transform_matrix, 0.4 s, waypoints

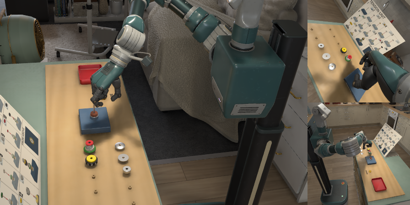R 471 14 142, 0 0 -100, 82 58 0, 19, tips 17 23 107, 17 71 107, 6 43 74, -10 40 65, -22 40 58. Base. Camera 504 1054 894, -14 -80 -58, -99 13 7
matrix: -0.577 0.817 0.001 0.471 0.817 0.577 0.002 0.014 0.001 0.002 -1.000 0.142; gripper: 0.019; thumb: 0.017 0.023 0.107; index: 0.017 0.071 0.107; middle: 0.006 0.043 0.074; ring: -0.010 0.040 0.065; little: -0.022 0.040 0.058
base: 0.000 0.000 0.000

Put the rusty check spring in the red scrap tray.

matrix: -0.577 0.817 -0.002 0.509 0.817 0.577 -0.001 -0.047 0.000 -0.002 -1.000 0.146; thumb: 0.017 0.023 0.106; little: -0.021 0.040 0.059
